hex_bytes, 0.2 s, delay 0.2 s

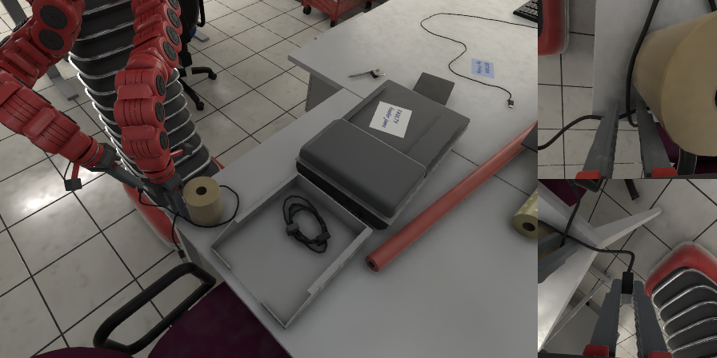R -334 674 487, 39 91 11, -90 35 27, 14. L -218 708 432, 11 99 -9, 82 -14 -56, 20. Camera 730, 2 80 60, 100 -2 0

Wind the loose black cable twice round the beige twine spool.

800800800800800800FFA800800800800800800FFF
